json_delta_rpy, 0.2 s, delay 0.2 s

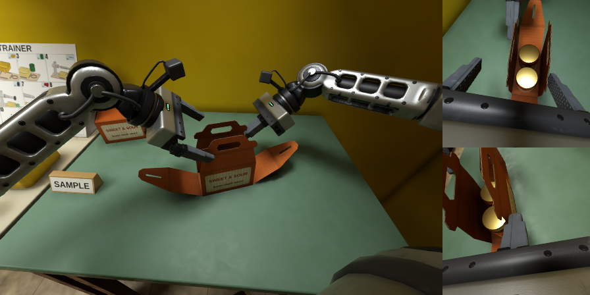R 430 -237 903, 14 75 -65, 98 -18 0, 0. L 420 -124 952, 3 -73 -69, -95 18 -24, 110. Base. Head -24 42. Camera 116 -34 1195, 68 -30 -67, -41 -91 0

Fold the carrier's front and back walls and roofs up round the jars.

{"left": {"position": {"x": -4.2, "y": 0.9, "z": -1.7}, "rotation": {"roll": 0.7, "pitch": 3.3, "yaw": 0.0}, "grip": 0.78}}
